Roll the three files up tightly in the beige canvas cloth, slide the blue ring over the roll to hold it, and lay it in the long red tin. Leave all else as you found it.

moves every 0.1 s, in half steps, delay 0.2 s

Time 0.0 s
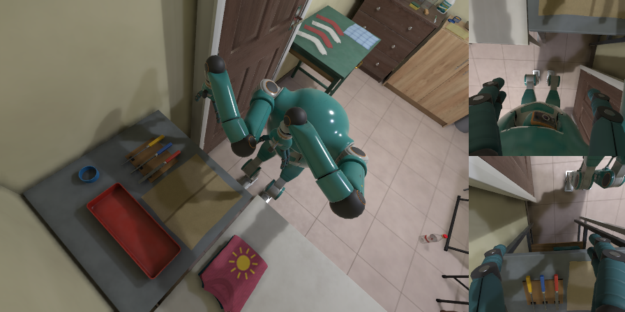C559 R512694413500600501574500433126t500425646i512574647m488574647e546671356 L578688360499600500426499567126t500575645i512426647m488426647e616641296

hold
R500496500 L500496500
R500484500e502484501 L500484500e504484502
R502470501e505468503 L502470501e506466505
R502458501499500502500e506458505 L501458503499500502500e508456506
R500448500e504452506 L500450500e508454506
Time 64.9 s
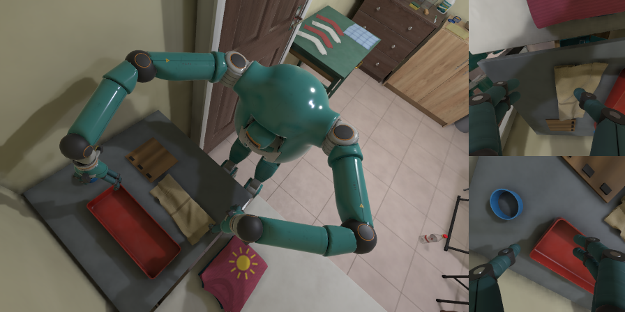C559 R418701324497600493600502491084t500449646i512550647m488550647e454630392 L536705297480592534418503443085t500552646i512449647m488450647e622641273

R487502512
hold
hold
R468512528500508500500 L516498506503502505500
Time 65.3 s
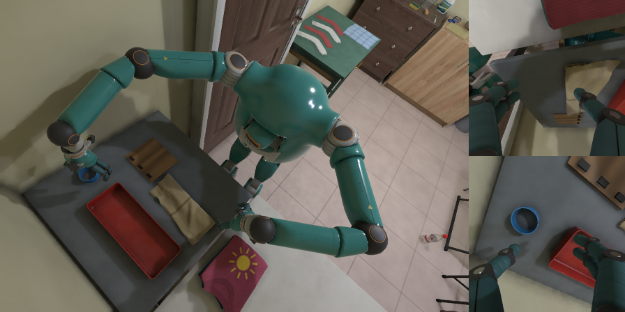C559 R412702329498600492599501486084t500449646i512550647m488550647e453631395 L540705298478590537417502444085t500552646i512449647m488450647e627642273

R439526553498514499500 L532494511508506509500
R441530555497514497500 L534494513508506509500
R459526536498510499500 L524496509506504505500
R479516519 L515498504
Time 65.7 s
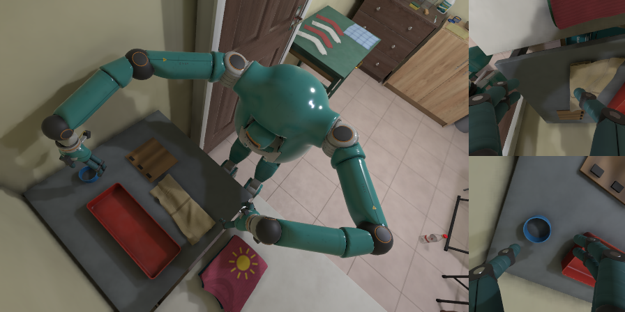C559 R402706337498600492598500479084t500449646i512550647m488550647e452635398 L545704300474588541415500447085t500552646i512449647m488450647e634642273

hold
L500500500
hold
R501502498
R501516496
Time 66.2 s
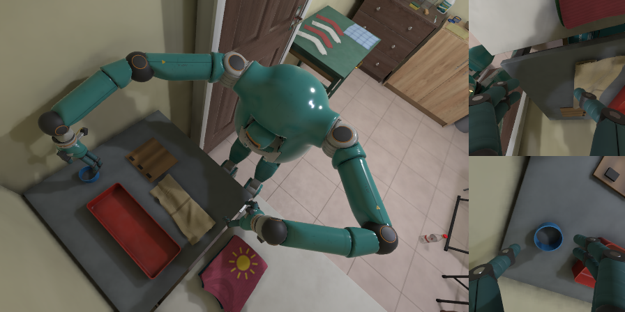C559 R400708340498600492597500477084t500449646i512550647m488550647e451637398 L546703301474587543415500448085t500552646i512449647m488450647e636643273

R502530491
R502536488
R502534491
R500528494
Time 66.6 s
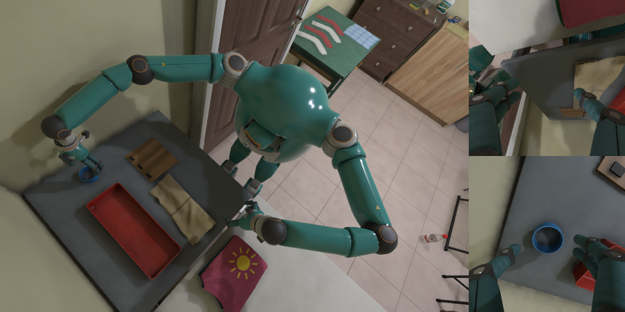C559 R400714338498600492597500477084t500449646i512550647m488550647e452640396 L546703301474587543415500448085t500552646i512449647m488450647e636643273

R500524497
R500522497
R501522498
R500520500
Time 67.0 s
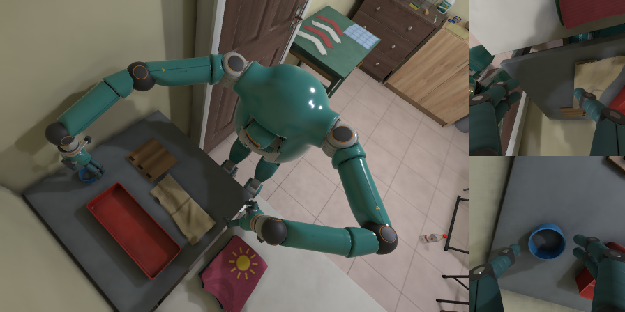C559 R400719337498600492597500477084t500449646i512550647m488550647e452644394 L546703301474587542415500448085t500552646i512449647m488450647e636643273

R498516499t500506500i500497500m500497500e504504493
R498510499t500514500i500489500m500489500e504502493
R501504498t500512500i500489500m500489500
R500502500i500489500m500489500
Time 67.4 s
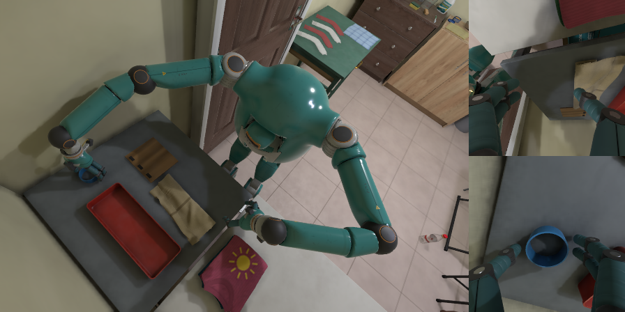C559 R400723337498600492597500477075t500455646i512546647m488546647e453646392 L546703301474587543415500448085t500552646i512449647m488450647e636643273

Rt500505500i500489500m500489500
Ri500495500m500495500
Rt500502499i500500499m500500499
Rt500506499i500499499m500499499
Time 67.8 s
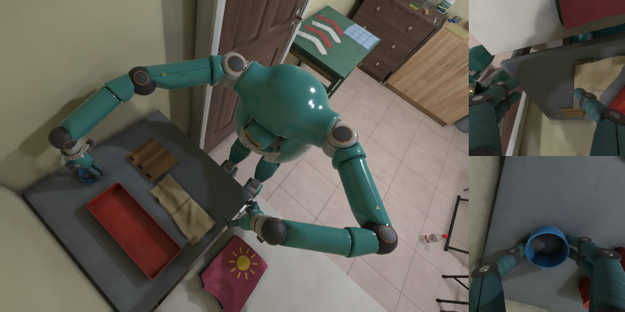C559 R400723337498600492597500477059t500460646i512536647m488536647e453646392 L546703301474587543415500448085t500552646i512449647m488450647e636643273

Rt500510498i500495499m500495499
Ri500493499m500493499
Rt500509499i500492499m500492499
hold
hold
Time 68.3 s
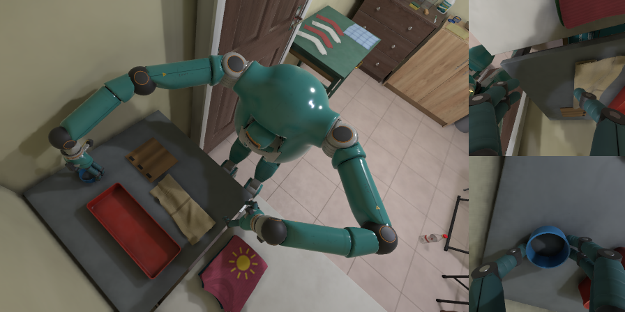C559 R400723337498600492597500477057t500463645i512537646m488537646e453646392 L546703301474587543415500448085t500552646i512449647m488450647e636643273

R504476498
R508450496
R514434493
R519434490500498500500
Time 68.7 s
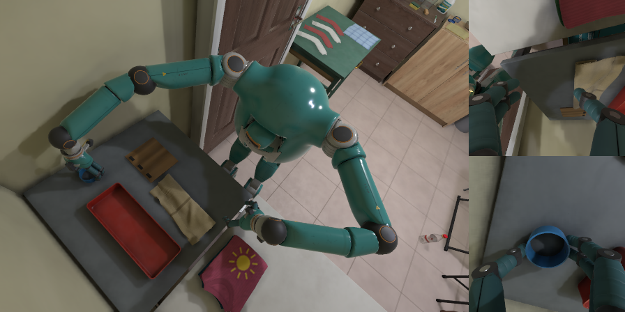C559 R400721337498600492597500477057t500463645i512537646m488537646e453645393 L546703301474587543415500448085t500552646i512449647m488450647e636643273

R534440481500494500500e500452513
R553452474501490498500e504454511
R571468465501486498500e505464509
R586482457498482499500e505470504
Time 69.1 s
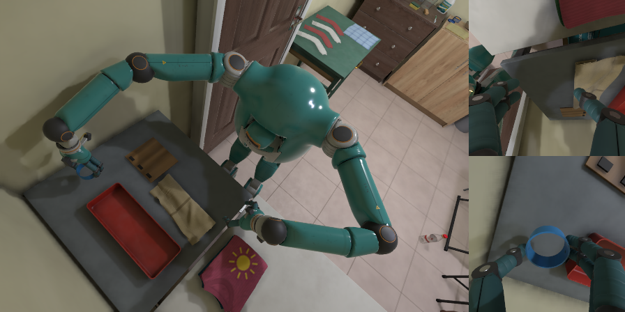C559 R405707334498600491598501479057t500463645i512537646m488537646e452635397 L546703301474587543415500448085t500552646i512449647m488450647e636643273

R591494457498480499500
R591494457500480500500
R593496458501478498500
R596496463500478497500e508486481
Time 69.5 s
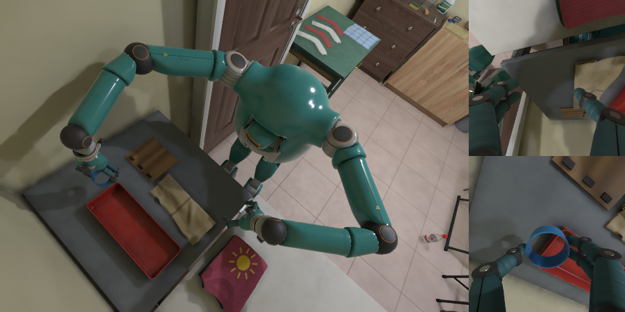C559 R425702324499600491600500493057t500463645i512537646m488537646e453627397 L546703301474587543415501448085t500552646i512449647m488450647e636643273

R597498472498478499500e507484488
R600498477500478500500e509484486
R602500484501478498500e510486482
R601500488501478498500e510486485
